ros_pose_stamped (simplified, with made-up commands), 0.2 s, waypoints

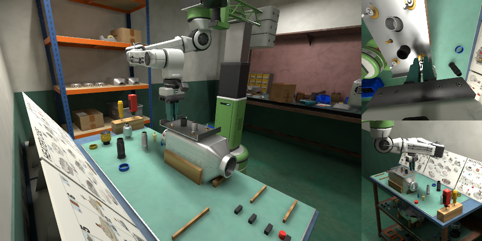R 706 209 204, 0 0 -100, 100 0 0, 12. Base. Camera 1144 732 407, -65 -70 -30, -74 68 2
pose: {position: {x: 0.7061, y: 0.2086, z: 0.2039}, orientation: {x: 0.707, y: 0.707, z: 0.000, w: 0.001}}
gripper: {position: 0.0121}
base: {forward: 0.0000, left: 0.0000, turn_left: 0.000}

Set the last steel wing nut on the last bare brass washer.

pose: {position: {x: 0.7064, y: 0.2086, z: 0.2024}, orientation: {x: 0.708, y: 0.706, z: 0.000, w: 0.002}}
gripper: {position: 0.0079}
base: {forward: 0.0000, left: 0.0001, turn_left: 0.000}
